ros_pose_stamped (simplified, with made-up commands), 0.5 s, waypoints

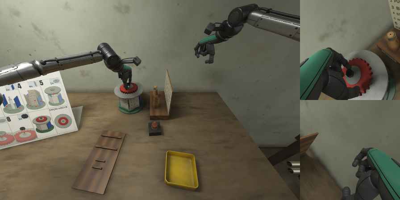R 679 -261 278, 8 -8 -99, 94 34 5, 32, tips 16 14 108, 16 80 109, 6 43 74, -10 40 66, -21 39 59. L 640 117 163, 0 0 -100, -99 17 0, 27, tips 15 -18 125, 15 -77 125, 6 -44 74, -10 -40 66, -21 -39 60. Base. Head 0 36. Camera 125 0 497, 76 0 -65, 0 -100 0
right_pose: {position: {x: 0.6791, y: -0.2611, z: 0.2776}, orientation: {x: 0.576, y: 0.816, z: -0.009, w: 0.053}}
right_gripper: {position: 0.0322}
right_thumb: {thumb_x: 0.0157, thumb_y: 0.0142, thumb_z: 0.1082}
right_index: {index_x: 0.0155, index_y: 0.0795, index_z: 0.1088}
right_middle: {middle_x: 0.0060, middle_y: 0.0433, middle_z: 0.0738}
right_ring: {ring_x: -0.0098, ring_y: 0.0400, ring_z: 0.0657}
right_little: {little_x: -0.0215, little_y: 0.0389, little_z: 0.0594}
left_pose: {position: {x: 0.6402, y: 0.1172, z: 0.1628}, orientation: {x: -0.645, y: 0.764, z: -0.003, w: 0.000}}
left_gripper: {position: 0.0271}
left_thumb: {thumb_x: 0.0154, thumb_y: -0.0181, thumb_z: 0.1246}
left_index: {index_x: 0.0146, index_y: -0.0766, index_z: 0.1253}
left_middle: {middle_x: 0.0063, middle_y: -0.0438, middle_z: 0.0738}
left_ring: {ring_x: -0.0097, ring_y: -0.0405, ring_z: 0.0657}
left_little: {little_x: -0.0210, little_y: -0.0390, little_z: 0.0598}
base: {forward: 0.0000, left: 0.0000, turn_left: 0.000}
head: {pan: -0.001, tilt: 0.628}

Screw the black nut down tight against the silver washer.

right_pose: {position: {x: 0.6786, y: -0.2610, z: 0.2781}, orientation: {x: 0.576, y: 0.816, z: -0.009, w: 0.054}}
right_gripper: {position: 0.0319}
right_thumb: {thumb_x: 0.0156, thumb_y: 0.0142, thumb_z: 0.1081}
right_index: {index_x: 0.0155, index_y: 0.0796, index_z: 0.1092}
right_middle: {middle_x: 0.0060, middle_y: 0.0433, middle_z: 0.0739}
right_ring: {ring_x: -0.0098, ring_y: 0.0406, ring_z: 0.0649}
right_little: {little_x: -0.0212, little_y: 0.0388, little_z: 0.0587}
left_pose: {position: {x: 0.6163, y: 0.1164, z: 0.1630}, orientation: {x: -0.645, y: 0.764, z: -0.002, w: -0.001}}
left_gripper: {position: 0.0254}
left_thumb: {thumb_x: 0.0155, thumb_y: -0.0182, thumb_z: 0.1246}
left_index: {index_x: 0.0158, index_y: -0.0728, index_z: 0.1255}
left_middle: {middle_x: 0.0063, middle_y: -0.0438, middle_z: 0.0740}
left_ring: {ring_x: -0.0097, ring_y: -0.0404, ring_z: 0.0650}
left_little: {little_x: -0.0207, little_y: -0.0390, little_z: 0.0599}
